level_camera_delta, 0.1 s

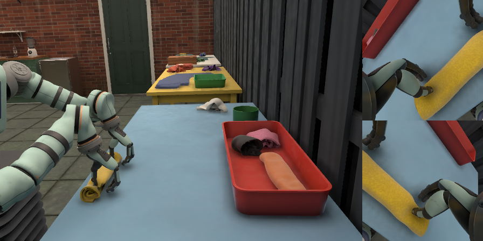R -234 399 727, -29 96 2, 95 29 -5, 26, tips 13 18 104, 18 57 105, 3 57 105. L -226 400 897, -29 96 2, -95 -29 4, 25, tips 13 -21 104, 18 -58 105, 3 -58 105. Base. Camera 425, -1 29 96, 100 4 0

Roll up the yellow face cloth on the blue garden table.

R500501500499500496498t501503500i500500500m500500500 L500500499499500496500t500500500i500500500m500500500
